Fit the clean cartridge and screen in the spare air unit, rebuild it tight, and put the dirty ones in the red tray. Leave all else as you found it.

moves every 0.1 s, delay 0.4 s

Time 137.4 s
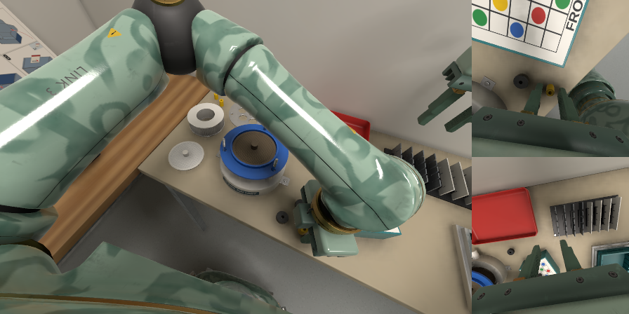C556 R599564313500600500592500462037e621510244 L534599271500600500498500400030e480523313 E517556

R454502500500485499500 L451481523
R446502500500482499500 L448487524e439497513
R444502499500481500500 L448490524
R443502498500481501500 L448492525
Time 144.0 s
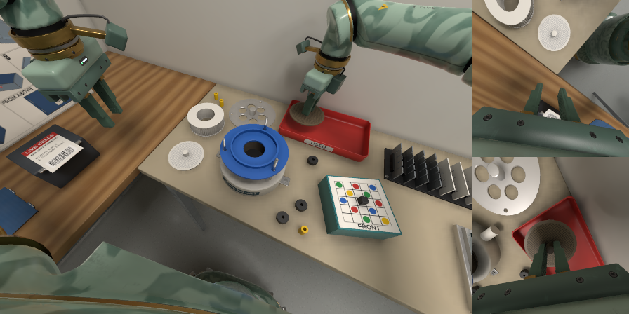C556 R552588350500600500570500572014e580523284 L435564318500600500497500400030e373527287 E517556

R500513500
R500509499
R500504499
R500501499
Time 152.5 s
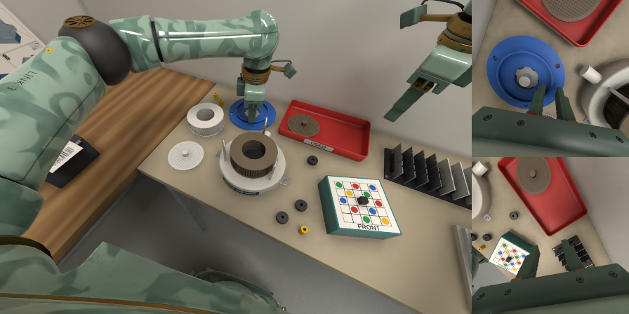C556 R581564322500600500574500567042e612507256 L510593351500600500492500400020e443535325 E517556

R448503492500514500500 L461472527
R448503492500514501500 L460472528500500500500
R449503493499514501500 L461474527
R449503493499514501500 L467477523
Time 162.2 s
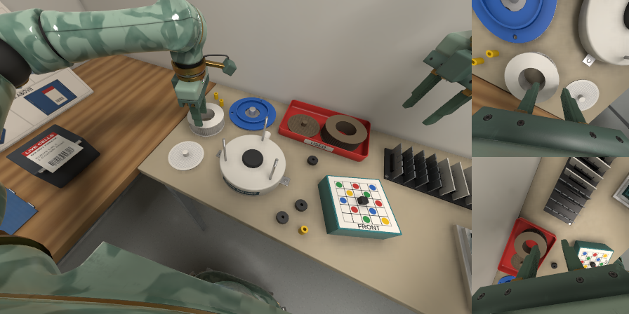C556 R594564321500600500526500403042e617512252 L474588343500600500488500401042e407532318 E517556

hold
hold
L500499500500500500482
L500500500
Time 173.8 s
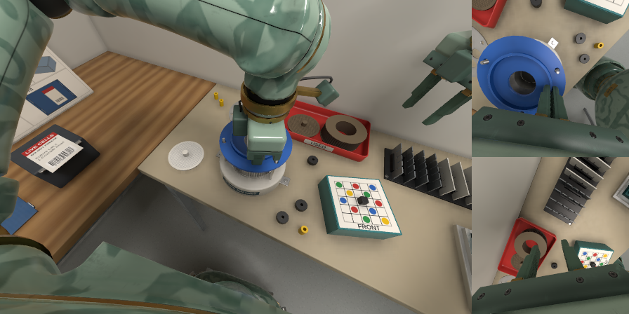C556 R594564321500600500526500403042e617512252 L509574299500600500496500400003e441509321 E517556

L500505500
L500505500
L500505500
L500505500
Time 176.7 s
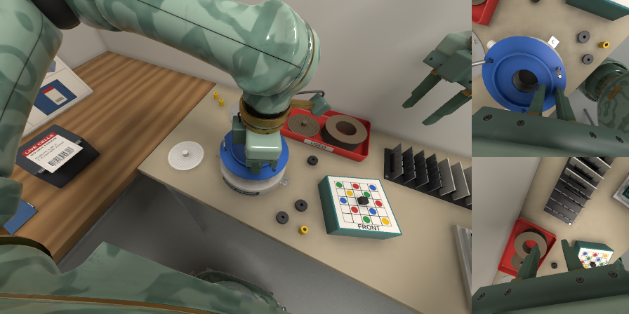C556 R594564321500600500526500403042e617512252 L508579299500600500496500400020e441512322 E517556

L450511525
L450516525
L450520524
L452523524
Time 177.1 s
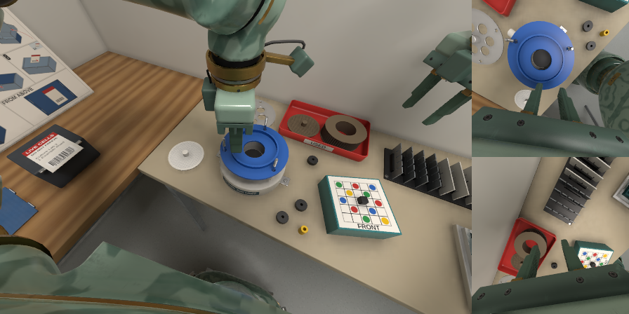C556 R594564321500600500526500403042e617512252 L499566304501600500496500400030e428506318 E517556

L458532521
L466541517
L479542510
L490536504
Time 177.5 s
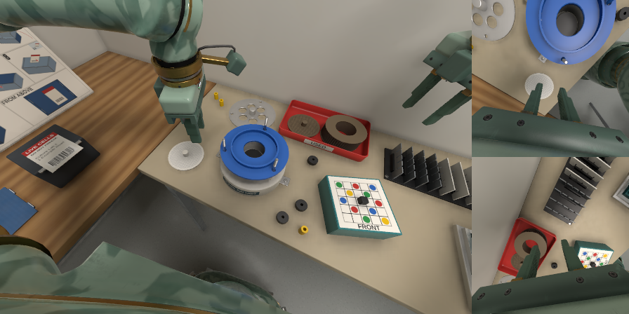C556 R594564321500600500526500403042e617512252 L478572314501600500496500400030e406515314 E517556

L497522501
L500508500
L500501499
hold
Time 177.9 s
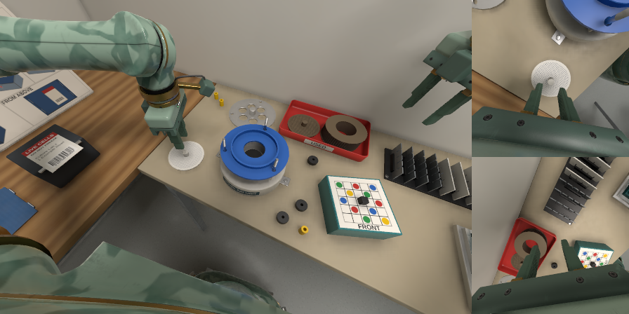C556 R594564321500600500526500403042e617512252 L464589321501600500496500400030e393527309 E517556

hold
hold
L500508498
L501517497
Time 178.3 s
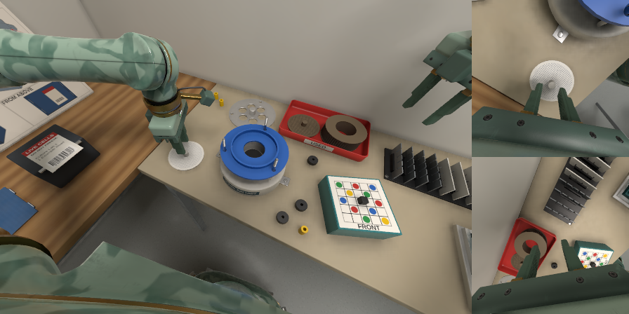C556 R594564321500600500526500403042e617512252 L464593321500600500496500400030e393530309 E517556

L501518497500501501500
L500514498
L499507499
hold
L500500500
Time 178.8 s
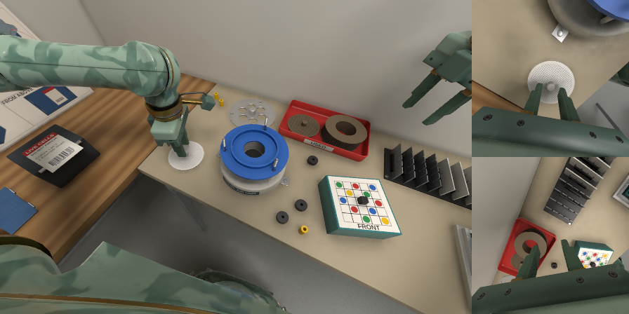C556 R594564321500600500526500403042e617512252 L464597321500600500496500400030e393532310 E517556

L500500500500500500476
hold
hold
hold
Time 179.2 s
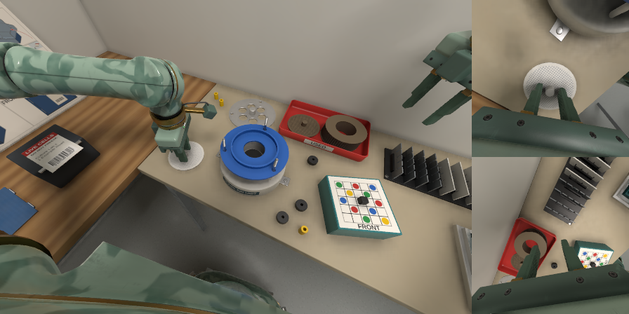C556 R594564321500600500526500403042e617512252 L464600320499600500495500400030e394534310 E517556

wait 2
L500482500
L501464499
L503452498
L505447498500500500500
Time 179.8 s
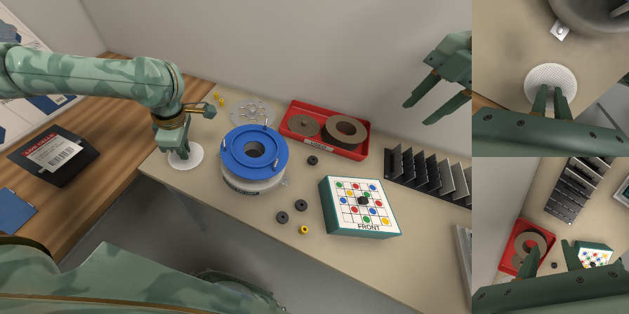C556 R594564321500600500526500403042e617512252 L464601320499600500495500400014e394534310 E517556

L513445497
L522449494
L534456492
L542465491
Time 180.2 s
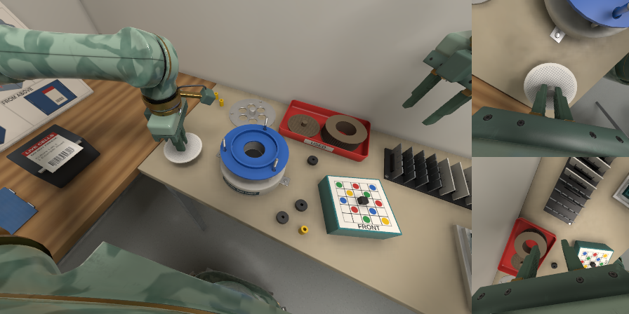C556 R594564321500600500526500403042e617512252 L464588320500600500495500400014e393528310 E517556

L549474490
L552481490500500499500
L554491489
L553501489
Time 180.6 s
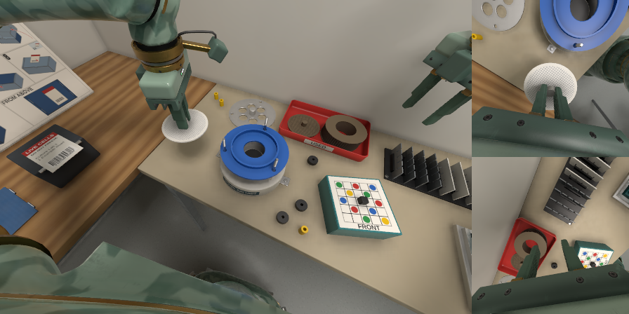C556 R594564321500600500526500403042e617512252 L473567319499600500496500400014e402514312 E517556

L543520492
L532535494
L517539497
L506533499
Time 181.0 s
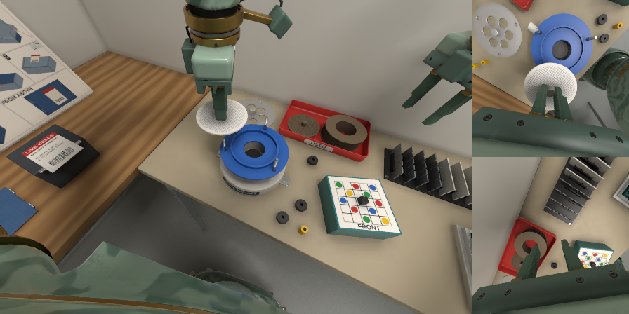C556 R594564321500600500526500403042e617512252 L492559315499600500496500400014e423504317 E517556

L500520499
L499507500
hold
hold
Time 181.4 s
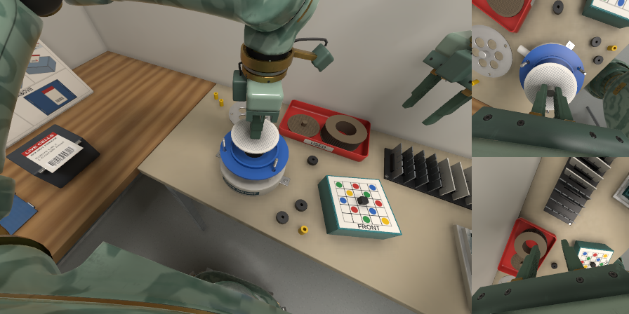C556 R594564321500600500526500403042e617512252 L509570312499600500496500400014e438510321 E517556

L500506499
L500512498
L500512498
L499508499
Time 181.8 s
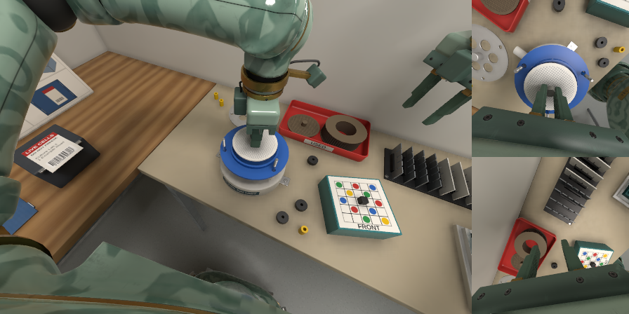C556 R594564321500600500526500403042e617512252 L509576312500600500496500400014e438513322 E517556

L499504499
hold
hold
hold
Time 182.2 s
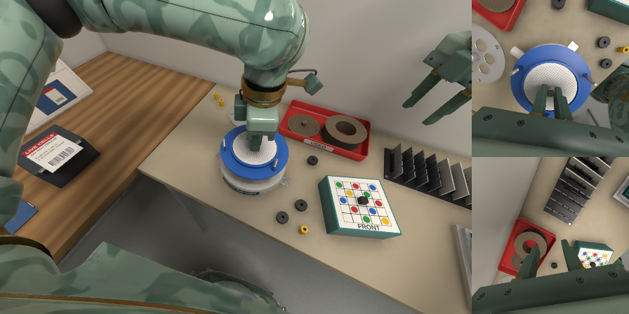C556 R594564321500600500526500403042e617512252 L509579312500600500496500400014e438516323 E517556

L500500500
hold
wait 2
L500499499500500500516
hold
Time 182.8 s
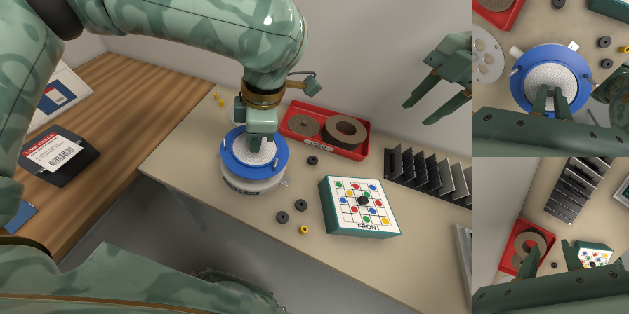C556 R594564321500600500526500403042e617512252 L509580312500600500496500400014e438516323 E517556

hold
hold
hold
L500489498
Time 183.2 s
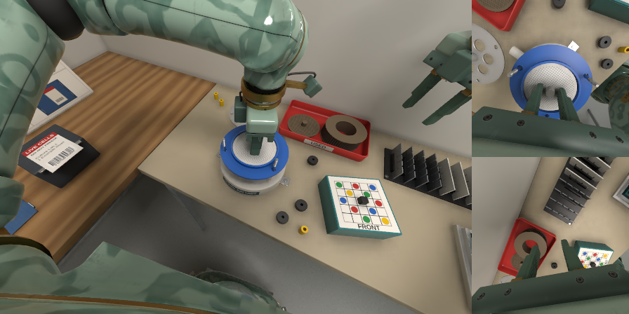C556 R594564321500600500526500403042e617512252 L509580312500600500495500400030e439516323 E517556

L501475496
L508468486
L516470473
L523481462
L527495456500499500500
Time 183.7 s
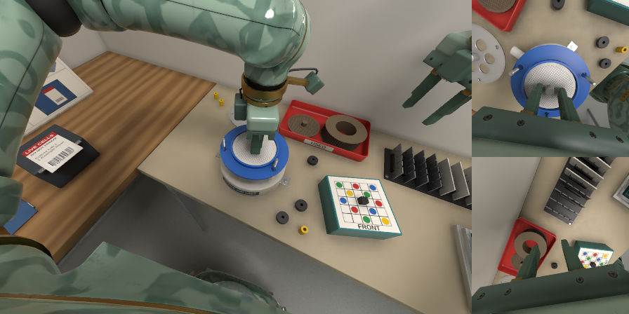C556 R594564321500600500526500403042e617512252 L509577311500600500496500400030e438515322 E517556

L529504452
L528508453
L527514454
L526521457
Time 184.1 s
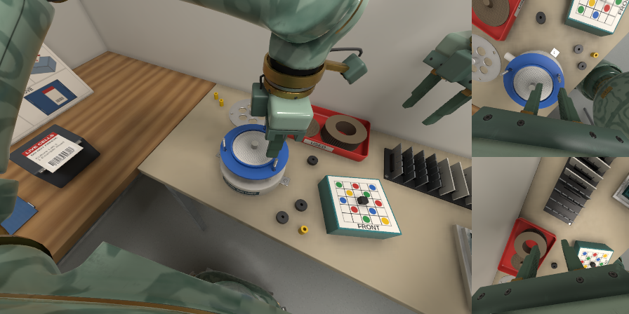C556 R594564321500600500526500403042e617512252 L517567299500600500496500400030e446505319 E517556

L521532466500499499500
L515542476
L509543486
L504536494
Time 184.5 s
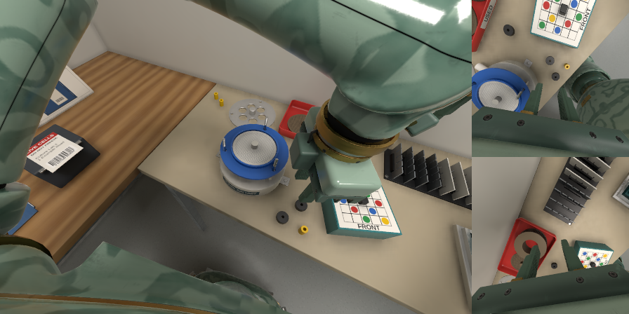C556 R594564321500600500526500403042e617512252 L528571280499600500496500400030e464502313 E517556

L500522498e506518503
L499508500
hold
hold
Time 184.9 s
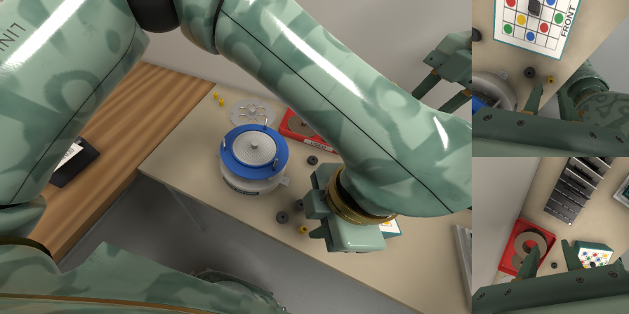C556 R594564321500600500526500403042e617512252 L534586271500600500497500400030e478509310 E517556

L500511500
L500521501
L500523501
L500517500
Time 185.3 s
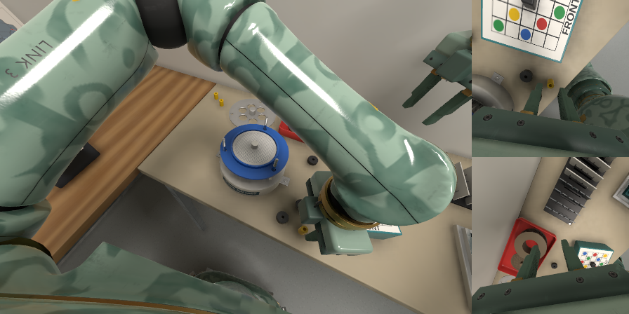C556 R594564321500600500526500403042e617512252 L534592271500600500497500400030e479514311 E517556

L500510499
hold
hold
L500499500500500500476
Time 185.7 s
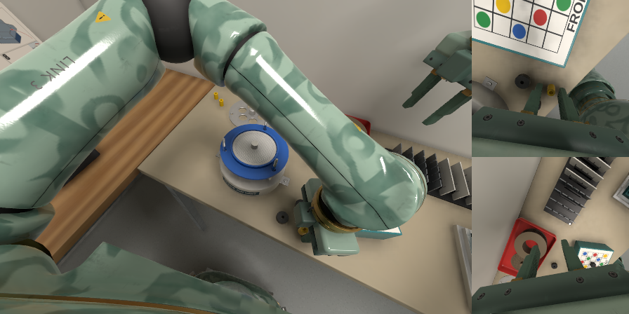C556 R594564321500600500526500403042e617512252 L534599271500600500497500400030e480518312 E517556

hold
hold
hold
hold
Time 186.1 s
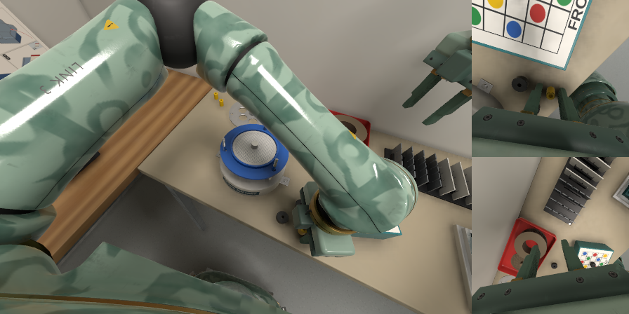C556 R594564321500600500526500403042e617512252 L534601271500600500497500400028e481520312 E517556

hold
L498483501
L495467503
L488458510500499500500
L480458517
L471464526500498501500
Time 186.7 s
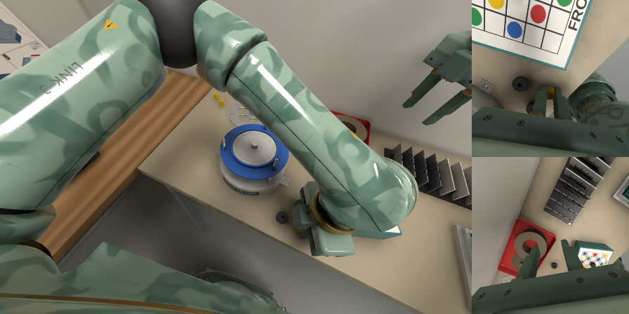C556 R594564321500600500526500403042e617512252 L534600271500600500497500400013e481520312 E517556

L465473532500498501500
L462478535500498501500
L461480536500498501500
L461481536500497501500e446497506
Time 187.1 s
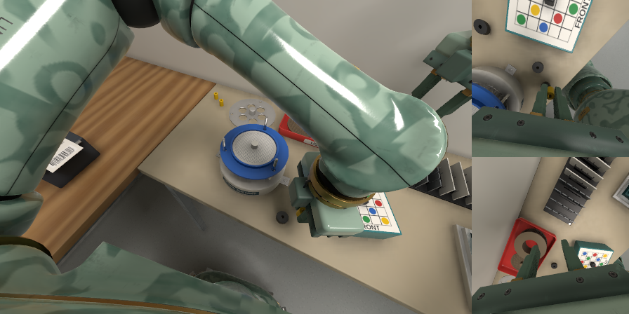C556 R594564321500600500526500403042e617512252 L528583277501600500498500400013e472509313 E517556

L461481535e448501503
L461481535500498501500e450499498
L462481534500498501500e454500495
L468484529500498501500e461500494
